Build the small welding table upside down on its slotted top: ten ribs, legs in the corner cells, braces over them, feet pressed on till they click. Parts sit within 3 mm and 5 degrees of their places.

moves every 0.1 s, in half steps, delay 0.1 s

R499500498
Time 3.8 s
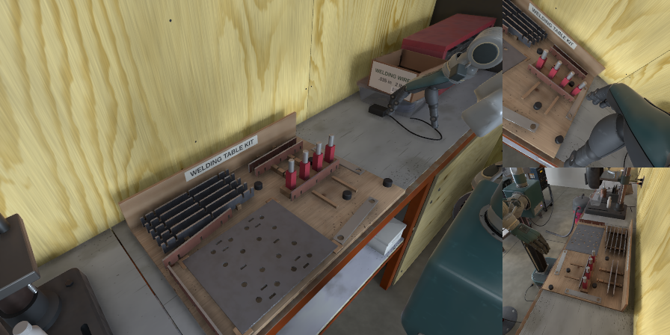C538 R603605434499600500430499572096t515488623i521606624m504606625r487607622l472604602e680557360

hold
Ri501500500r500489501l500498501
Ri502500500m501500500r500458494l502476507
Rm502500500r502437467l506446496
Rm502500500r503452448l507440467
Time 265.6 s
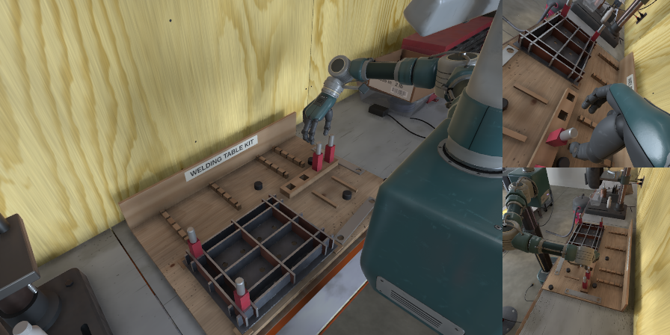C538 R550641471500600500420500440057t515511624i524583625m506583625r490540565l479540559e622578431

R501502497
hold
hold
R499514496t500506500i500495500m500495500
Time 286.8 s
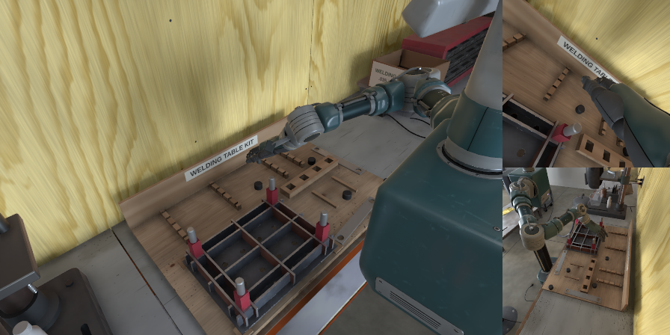C538 R507641427499600500435499576001t554594586i528629610m504590626r485600621l460602600e603587435

Rt483489506m501473447r503459444l514450452
Rt492496501i500492504l508487463
Rt498497500m500501494l502500485
Rt499497500r500501494l501501495
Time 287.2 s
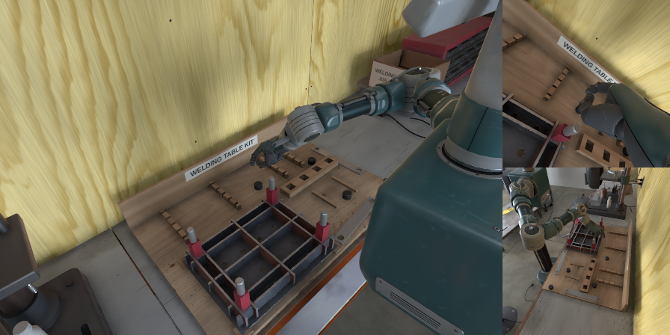C538 R507641427499600500435499576000t534581594i529612620m505540565r490536564l478537558e603587435

R514504503500504500500
R537512509502510499500
R562520517503518501500
R579528522501524502500
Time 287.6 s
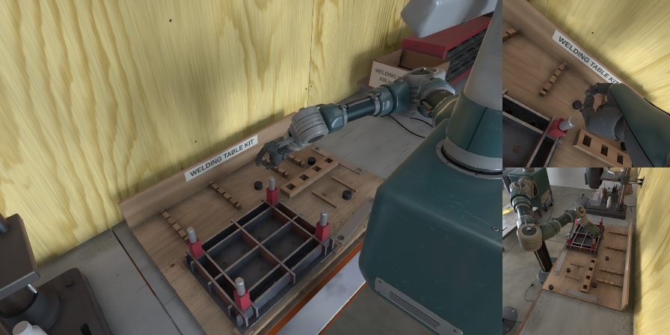C538 R512642429499600501439499579000t533578595i529610621m505541564r490537559l478538554e606587434

R591532526501526502500
R598534528503528501500e578484472
R599536530503528501500
R598536528503528501500
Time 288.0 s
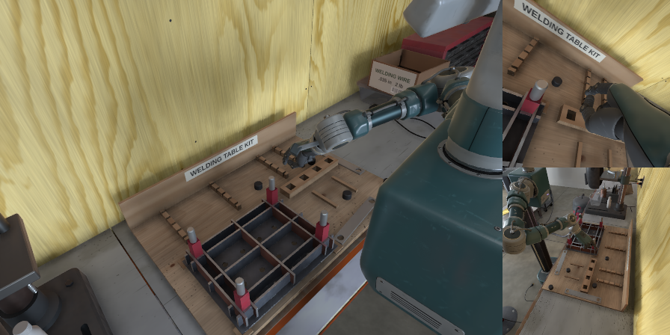C538 R532650436498600502456497590000t533578595i529610621m505541564r490537559l478538554e622586430

R601536529502530499500
R601536529502530499500
R599536530502530499500
R598536528503530501500
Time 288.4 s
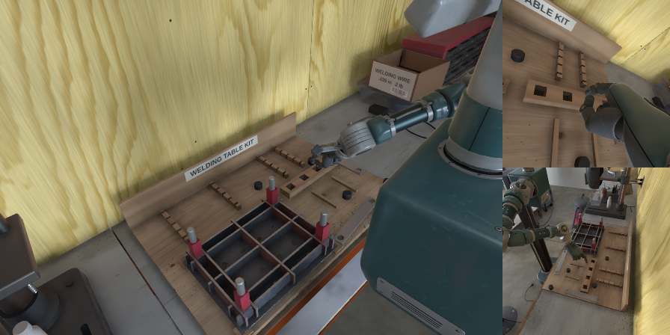C538 R554658443498600504476496597000t533578595i529610621m505541564r490537559l478538554e637582422

R601534529504530499500
R601534529503528498500
R599536530502528499500
R596536530503528501500
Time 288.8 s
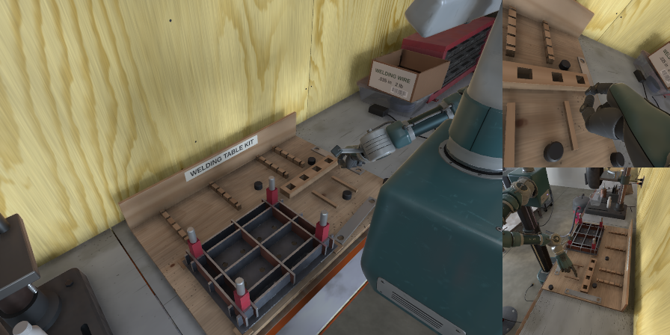C538 R575665450500600506498494600000t533578595i529610621m505541564r490537559l478538554e646577416

R580536523503526498500
R555538514503520498500
R526530507502512499500
R507514500
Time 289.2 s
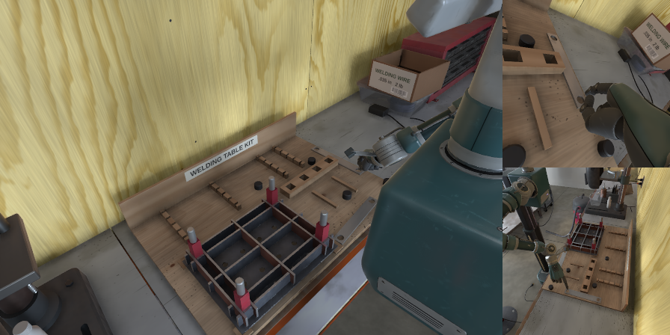C538 R591674455501600508515492599000t533578595i529610621m505541564r490537559l478538554e649575413

R501502497
hold
hold
hold
R497510499500502500500
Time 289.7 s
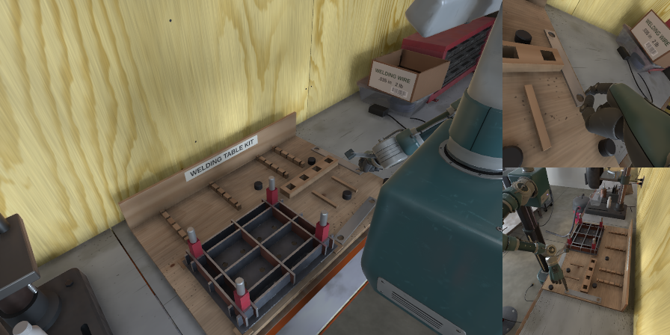C538 R591675455501600508516492598000t533578595i529610621m505541564r490537559l478538554e649575414

R496524501
R499528498
R501522494
R507512486
